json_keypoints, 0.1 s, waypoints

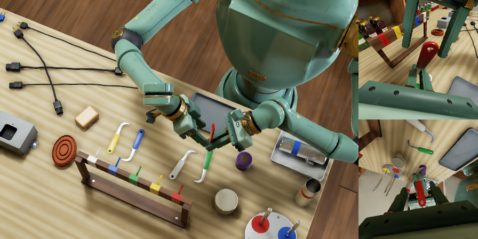R 470 -43 205, -11 60 -79, -78 -54 -31, 57. L 470 -16 149, 63 -60 -50, -77 -57 -29, 9. Camera 1030 155 1624, -36 -18 -91, -47 88 2
{"right": {"points": [483.1, -115.4, 299.4, 500.1, -22.0, 216.5, 439.9, -63.7, 192.9]}, "left": {"points": [394.8, 55.5, 209.3, 458.8, -24.1, 144.8, 481.0, -7.7, 153.1]}}

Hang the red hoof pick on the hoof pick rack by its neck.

{"right": {"points": [483.4, -136.7, 320.1, 505.4, -40.8, 238.3, 435.9, -89.3, 211.1]}, "left": {"points": [384.9, 57.5, 218.5, 458.1, -13.5, 154.4, 472.4, -0.4, 159.4]}}
